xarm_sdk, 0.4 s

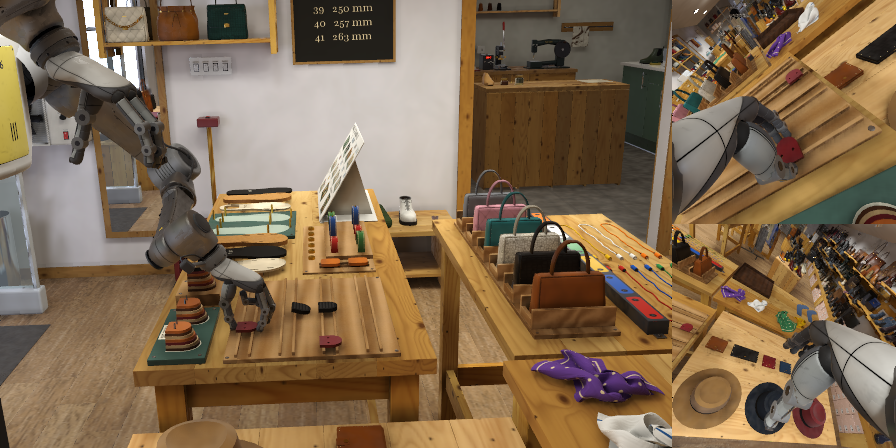R 528 -240 1337, 0 0 -100, 100 0 0, 104, tips 9 -10 133, 25 112 135, 7 113 135, -11 113 131. L 543 172 888, 0 0 -100, -96 -26 0, 40, tips 14 -22 134, 26 -78 136, 7 -78 135, -11 -44 69. Base. Camera 1045 -1108 1521, -22 93 -29, 97 22 -3
right.set_servo_cartesian([528.2, -239.8, 1337.3, -179.9, 0.0, 90.0])
right.set_gripper_position(850)
right.move_thumb(8.8, -10.0, 133.1)
right.move_index(24.9, 112.2, 134.9)
right.move_middle(6.5, 112.7, 135.3)
right.move_ring(-11.4, 113.1, 131.3)
left.set_servo_cartesian([542.8, 172.1, 888.4, 180.0, -0.1, -74.7])
left.set_gripper_position(328)
left.move_thumb(13.9, -22.0, 134.2)
left.move_index(25.9, -77.9, 135.8)
left.move_middle(6.7, -78.5, 135.5)
left.move_ring(-10.5, -44.0, 68.8)
base.move(0.0, 0.0, 0.0)

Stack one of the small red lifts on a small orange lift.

right.set_servo_cartesian([528.0, -239.8, 1337.4, -179.8, 0.0, 90.0])
left.set_servo_cartesian([540.1, 170.3, 935.1, 179.9, -0.1, -74.7])
left.set_gripper_position(205)
left.move_thumb(14.6, -32.6, 132.4)
left.move_index(24.8, -70.9, 134.7)
left.move_middle(6.7, -73.5, 133.5)
left.move_ring(-10.5, -44.0, 64.1)
base.move(0.1, -0.2, 0.0)
